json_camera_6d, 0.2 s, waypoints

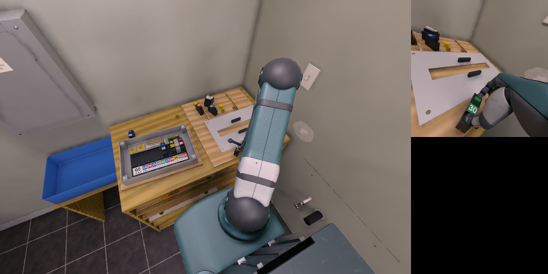R 203 55 951, -22 44 87, 60 -65 47, 26, tips 17 18 124, 15 75 125, 6 44 72. Base. Head -24 54. Camera 870, 0 -59 -81
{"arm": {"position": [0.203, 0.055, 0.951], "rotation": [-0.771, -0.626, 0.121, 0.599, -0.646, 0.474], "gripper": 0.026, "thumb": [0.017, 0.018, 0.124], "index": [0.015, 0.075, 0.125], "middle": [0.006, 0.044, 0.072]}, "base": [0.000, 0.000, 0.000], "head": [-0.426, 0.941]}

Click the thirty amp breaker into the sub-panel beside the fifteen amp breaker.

{"arm": {"position": [0.203, 0.050, 0.943], "rotation": [-0.772, -0.624, 0.121, 0.597, -0.647, 0.474], "gripper": 0.011, "thumb": [0.018, 0.030, 0.122], "index": [0.016, 0.064, 0.123], "middle": [0.006, 0.044, 0.069]}, "base": [0.000, 0.000, 0.000], "head": [-0.425, 0.940]}
